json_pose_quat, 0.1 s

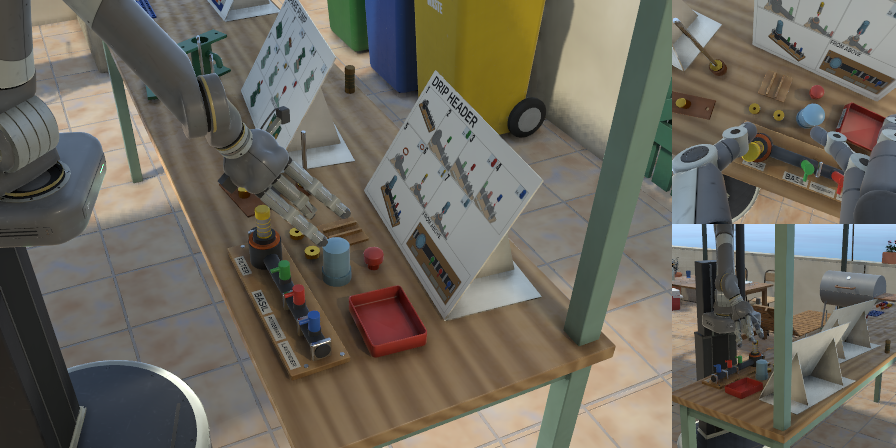R 545 -106 167, 43 31 -85, 61 -79 2, 73, tips 0 -49 176, 30 125 157, 0 47 178, -30 124 157. Base. Camera 584 -1206 942, 3 80 -60, 100 -5 -1
{"arm": {"position": [0.545, -0.106, 0.167], "rotation": [0.078, -0.909, -0.315, -0.263], "gripper": 0.073, "thumb": [0.000, -0.049, 0.176], "index": [0.030, 0.125, 0.157], "middle": [0.000, 0.047, 0.178], "ring": [-0.030, 0.124, 0.157]}, "base": [0.000, 0.000, 0.000]}

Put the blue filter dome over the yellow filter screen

{"arm": {"position": [0.569, -0.113, 0.166], "rotation": [0.041, -0.941, -0.278, -0.191], "gripper": 0.074, "thumb": [0.000, -0.050, 0.176], "index": [0.030, 0.124, 0.157]}}
